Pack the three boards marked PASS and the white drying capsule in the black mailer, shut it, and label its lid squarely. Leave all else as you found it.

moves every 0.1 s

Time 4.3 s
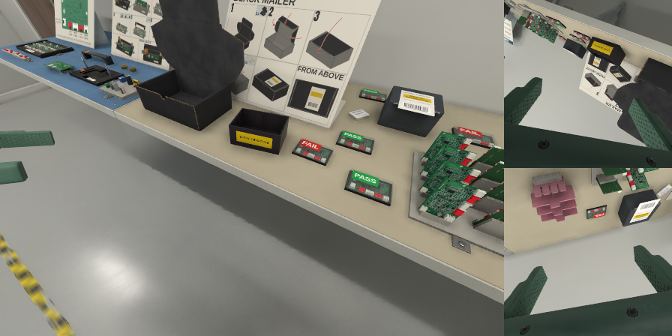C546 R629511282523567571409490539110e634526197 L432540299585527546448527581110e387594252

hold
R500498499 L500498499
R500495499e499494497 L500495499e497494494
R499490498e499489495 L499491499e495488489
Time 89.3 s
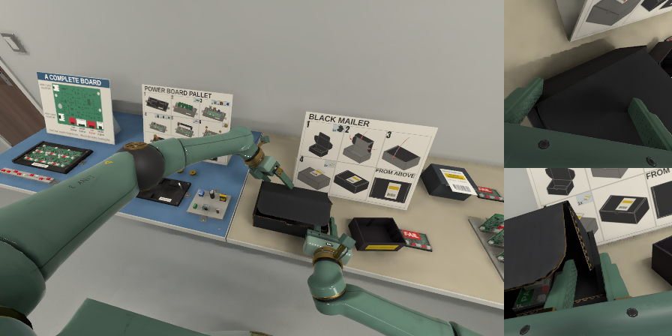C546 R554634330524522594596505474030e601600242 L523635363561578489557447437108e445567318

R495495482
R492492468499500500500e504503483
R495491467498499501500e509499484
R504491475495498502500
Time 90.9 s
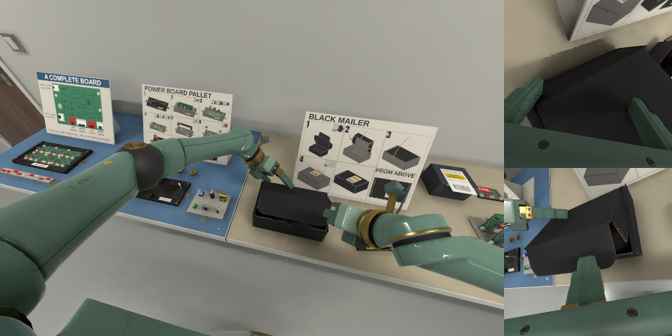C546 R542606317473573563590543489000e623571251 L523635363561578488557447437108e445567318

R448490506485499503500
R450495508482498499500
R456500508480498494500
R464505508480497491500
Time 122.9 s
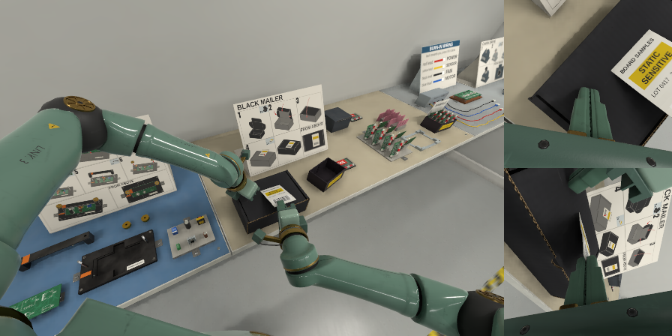C546 R520627338491535593487407534000e592595261 L496637356525591534581500441000e426546322

R498485505512500505500
R499491514513498505500
R499500522511496504500
R499502516507497503500
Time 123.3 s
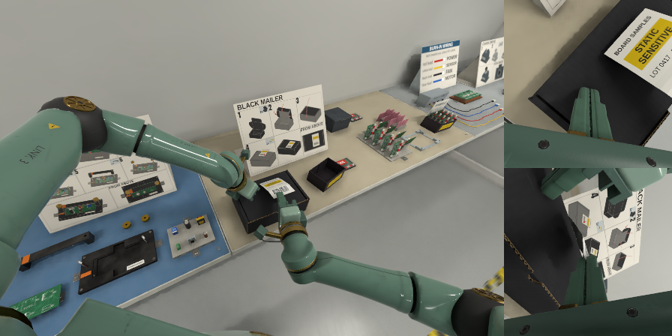C546 R519624345486518597492402517000e591595261 L496637356525591534581500441000e426546322

R499501505
hold
hold
R500511499 L502488501e501489501
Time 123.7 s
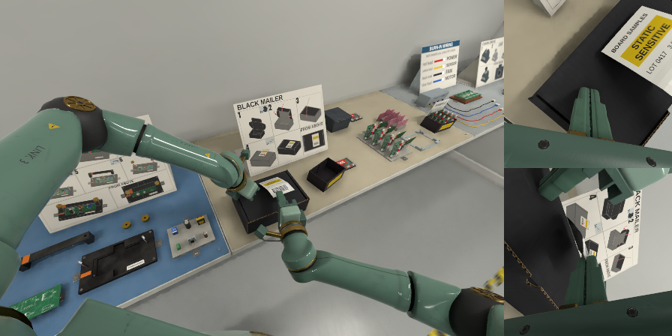C546 R519624345485517598493401516000e591595262 L496637356525591534581500441000e426546322

R500521499500501500500 L505477504e503481502
R500520498 L518477514
R500514499 L530485524
R501508500 L539495526
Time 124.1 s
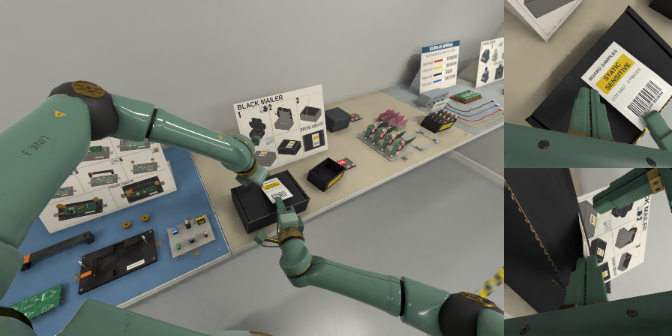C546 R519632345486516598493401516000e588598261 L506629363525591534581500441000e432540323

L539504522
L525513512
L509517503
L500515500
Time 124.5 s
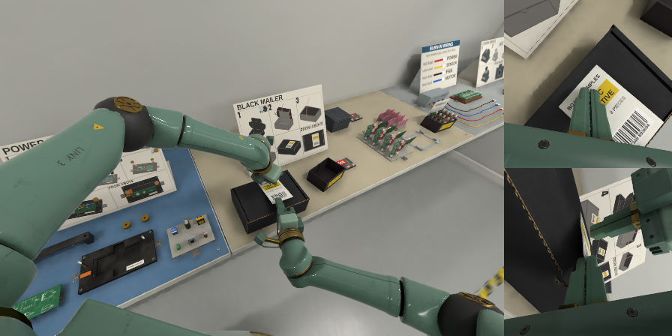C546 R519633345486517598493401516000e588598260 L514635368525591533581500441000e445546323

L499510500
L500507500
L500505499
L499504500
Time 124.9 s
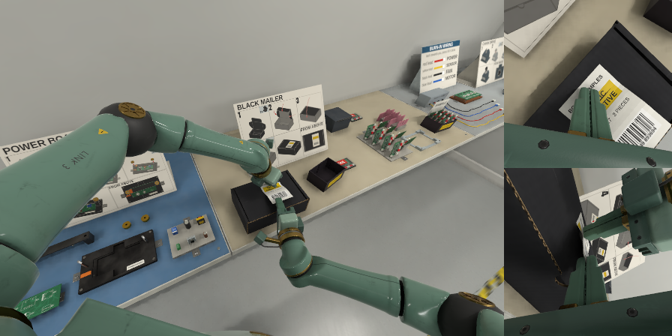C546 R519633345486517598493401516000e588598261 L515637368525591534581500441000e445549323

L499503500
hold
hold
R500498499500500500510e501497503
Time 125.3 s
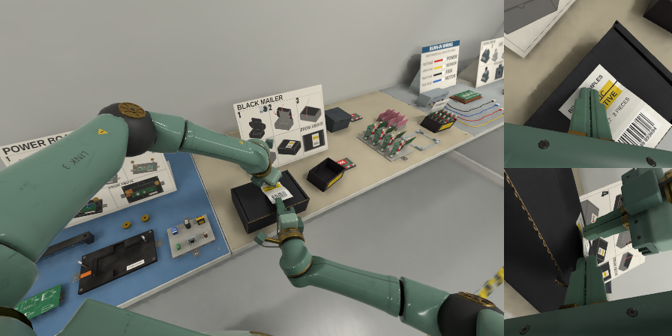C546 R519633345486517598493402516000e588598261 L514637368525591534581500441000e445549323

R500496499500500500518
R500495499
R500495500
hold
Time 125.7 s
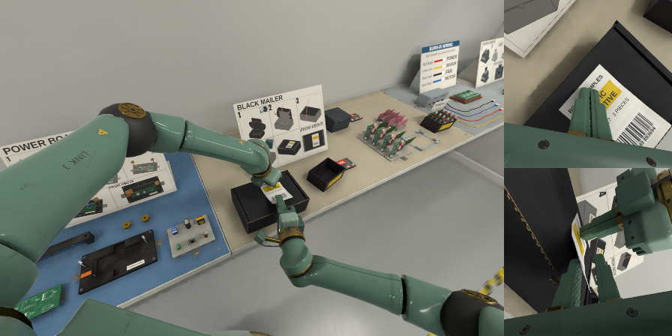C546 R519631345486517598493401516018e588597262 L514637368525591534581500441000e445549323

R500498500
R500499496
R501500494
R501500495
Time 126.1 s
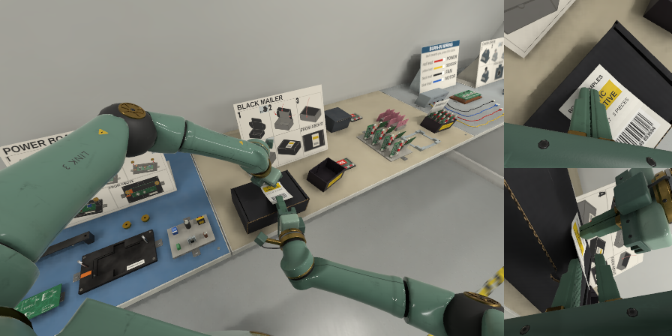C546 R520631344486517598493402516018e589597261 L514637368525591534581500441000e445549323

hold
hold
hold
R501500493
R502499484
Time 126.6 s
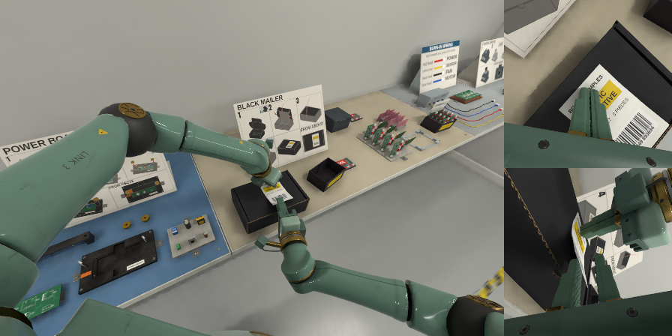C546 R520631341486517598493402516018e590597259 L515637368525591534581500441000e445549323

R503497475
R503494469500500500516
R504492467e514502483
R504489469501500500516e513501485
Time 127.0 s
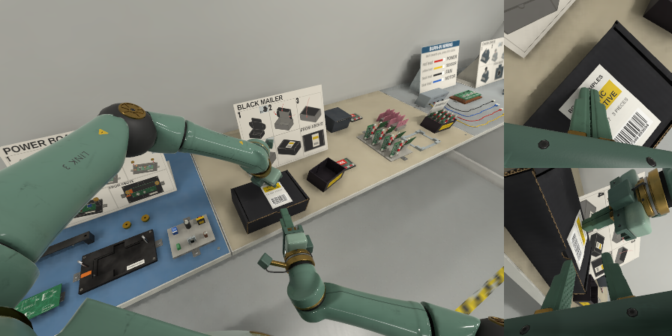C546 R522628328486517598493402516047e595599252 L514637368525591534581500441000e445549323

R504488470e512501484
R503489471500500500500
R502493483
R501498495
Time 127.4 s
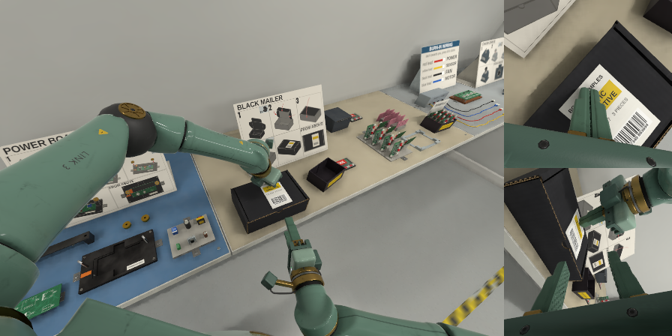C546 R523624318486517598493402516049e600599246 L514637368525591534581500441000e445549323

hold
hold
L499490500
L499479500e496482502
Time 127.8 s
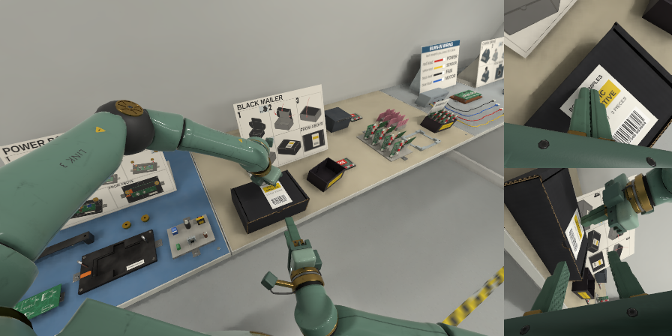C546 R523624318486517598493402516049e600599246 L514636368525591534581500441000e445548323

L500481500
hold
hold
hold
